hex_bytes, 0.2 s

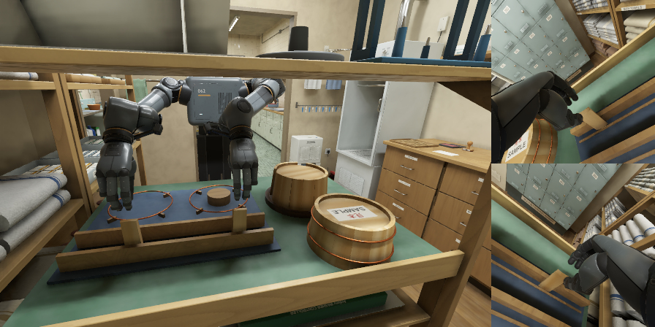R -278 252 470, 0 100 -4, 22 -4 -98, 28, tips 17 25 123, 26 69 125, 6 70 124, -13 40 66. L -14 252 526, 0 100 -5, -21 5 98, 28, tips 16 -25 124, 26 -69 125, 6 -69 125, -13 -40 66. Base. Camera 1227, 0 32 95, 100 -1 0

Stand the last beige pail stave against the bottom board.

800800800800800800B33800800800800800800800800800800800800800800800800800800B4B8008008008008008008008008008008008007EC8007FC
